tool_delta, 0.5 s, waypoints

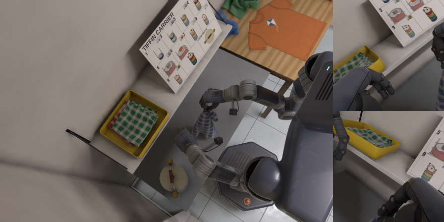R 40 1116 410, -28 94 -17, -92 -21 34, 0, tips 14 38 125, 25 46 124, 6 50 125, -10 43 56, -22 42 51. L -44 1081 267, 1 96 28, 65 21 -73, 29, tips 15 -25 124, 24 -69 125, 7 -69 125, -10 -40 66, -21 -39 60. Base. Camera 1484, -12 93 34, 99 13 0

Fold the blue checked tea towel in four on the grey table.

R500500500500500500501t504523491i495492497m499490495r500499500l500500500 L501500500500500500499t500500500i500500500m500501500r500500499l501500499 B500500500
